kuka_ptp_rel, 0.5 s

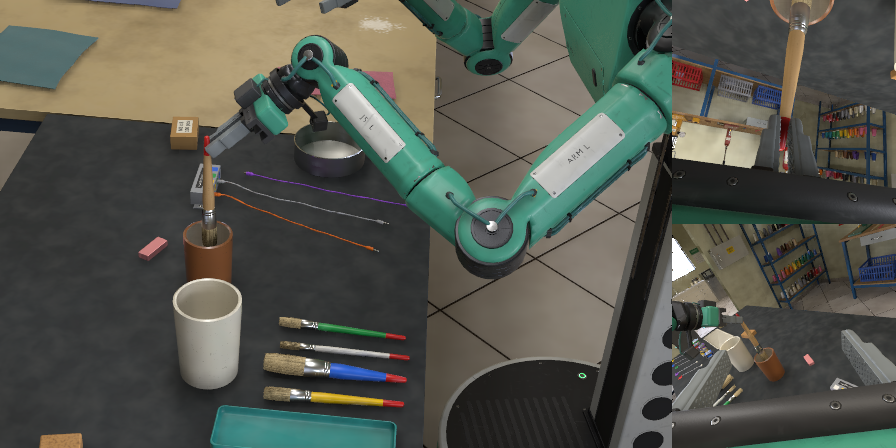R joints 15 29 -4 127 -124 52 3, 597 -197 1214, 77 62 -14, 59 -78 -23, 110. L joints 54 25 -49 97 17 -83 51, 762 157 1136, 77 7 -64, -8 100 0, 8. Torso joints 776. Camera 777 1639 2038, -12 -81 -58, -99 11 5

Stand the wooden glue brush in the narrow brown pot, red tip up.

R: PTP_REL {A1 -0.15, A2 -0.01, A3 -0.01, A4 -0.07, A5 0.04, A6 -0.16, A7 -0.16}
L: PTP_REL {A1 -4.94, A2 0.24, A3 -2.39, A4 -2.76, A5 -4.17, A6 6.66, A7 2.65}
L: GRIP(1.1)
SET_torso({t1 1.2})
